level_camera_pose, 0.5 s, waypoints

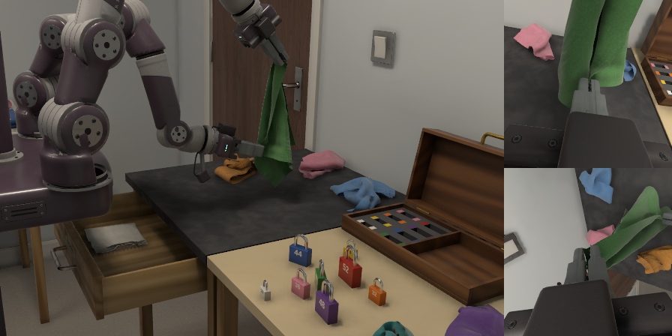R 70 175 1369, 57 76 30, -67 65 -36, 8. L 21 402 1368, 87 27 41, 43 -1 -90, 2. Base. Camera 1363, 1 31 95, 100 -2 0
R517544592557576530433565464008 L505600592587527541543499410002 B500500500

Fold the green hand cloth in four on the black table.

R517544592557576530433565464005 L505600593587527541543499410004
